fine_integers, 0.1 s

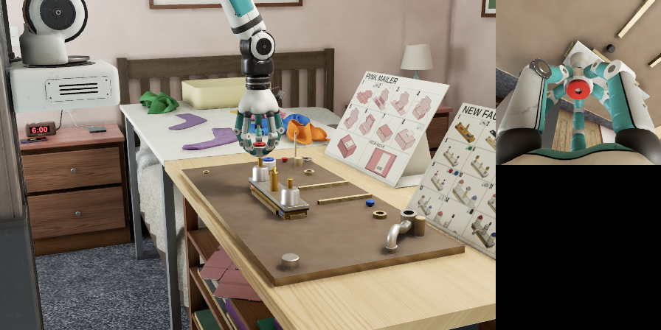R 518 30 130, 0 0 -100, -36 -93 0, 35, tips 0 -26 146, 25 -8 146, 15 21 146, -14 20 146, -24 -8 146. Base. Camera 5 -1262 457, 34 90 -26, 93 -36 -2
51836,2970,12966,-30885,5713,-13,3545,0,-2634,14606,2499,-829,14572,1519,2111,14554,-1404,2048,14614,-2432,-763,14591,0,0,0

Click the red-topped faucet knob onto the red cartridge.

51926,2955,12769,-30891,5710,-14,2008,0,-404,13393,-229,280,12856,-110,-392,12838,400,-661,12603,577,-129,12777,-1,1,1
